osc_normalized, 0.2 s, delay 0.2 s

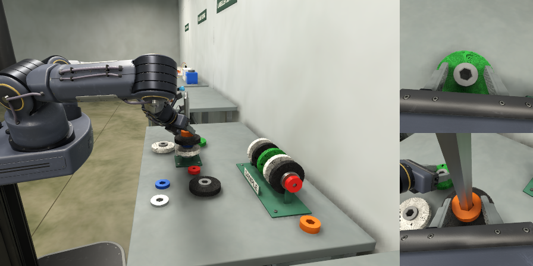R 539 6 142, 65 44 -62, 56 -83 0, 49. L 633 174 42, 78 -2 -62, -2 -100 1, 62. Base. Camera 247 -937 467, 33 89 -32, 94 -35 0

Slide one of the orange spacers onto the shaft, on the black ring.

[0.000, 0.000, 0.000, 0.000, 0.000, 0.000, -0.26, 0.000, 0.000, 0.000, 0.000, 0.000, 0.000, 0.63, 0.000, 0.000, 0.000]
